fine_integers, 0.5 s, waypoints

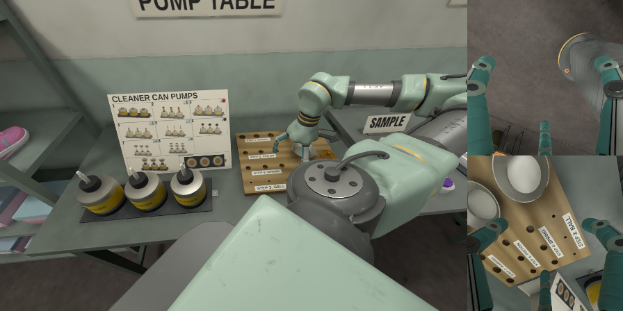R 169 -511 118, 0 0 -100, 26 97 0, 114, tips 0 -65 147, 56 33 147, -56 33 147. L 301 382 189, 0 0 -100, 33 -95 0, 142, tips 0 82 147, 71 -41 147, -71 -41 147. Base. Head -50 48. Camera 73 -61 569, 43 -52 -74, -77 -64 0
16853,-51104,11767,4140,31136,72,11419,0,-6528,14651,5620,3267,14667,-5620,3266,14664,30080,38248,18882,-30979,-5193,41,14210,0,8201,14657,7109,-4104,14653,-7109,-4104,14653,0,0,0,-8770,8361

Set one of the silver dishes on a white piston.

8574,-57650,6156,1158,31431,-14,11433,0,-6471,14643,5573,3223,14654,-5577,3244,14652,30081,38262,18877,-30982,-5195,58,14210,0,8202,14656,7110,-4105,14652,-7109,-4104,14653,6,-3,0,-8768,8361
